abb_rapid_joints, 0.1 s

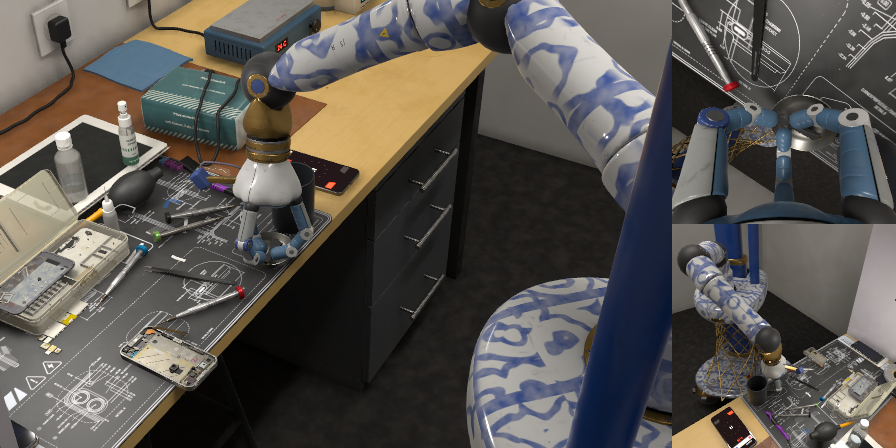R joints -6 71 49 73 143 -63 -83, 476 338 12, -26 12 -96, 69 -67 -27, 14, tips 0 -16 132, 13 8 131, -12 7 131. Torso joints 497. Camera -464 493 822, 76 -21 -62, -26 -97 0
MoveAbsJ [-6.4,70.7,49.2,73.0,143.5,-62.6,-83.1], vmax, fine, tool0;
g_MoveTo 14.1;
Set_thumb [0.0,-15.8,132.0];
Set_index [12.6,8.4,131.1];
Set_middle [-12.4,6.9,131.5];
Set_torso [497.1];

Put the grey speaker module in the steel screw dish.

MoveAbsJ [-6.4,70.8,49.2,72.9,143.5,-62.7,-83.2], vmax, fine, tool0;
g_MoveTo 18.2;
Set_thumb [0.0,-17.1,131.9];
Set_index [15.6,10.4,132.1];
Set_middle [-13.3,7.4,131.8];
